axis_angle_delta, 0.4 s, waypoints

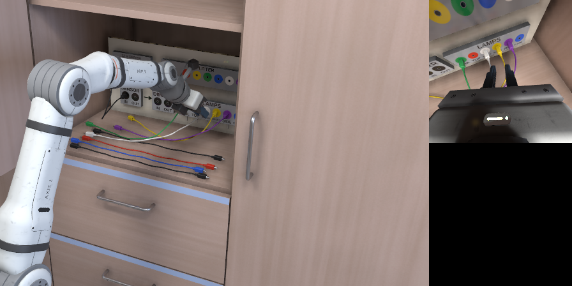R 752 -110 96, 70 -24 -67, -32 -95 0, 20. Base. Camera -530 -619 655, 85 31 -43, 36 -93 5

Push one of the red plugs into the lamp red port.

position: -5.6 -2.5 -1.9; rotation: 0.00 0.00 -1.00 27.4
base: 0.0 0.0 0.0
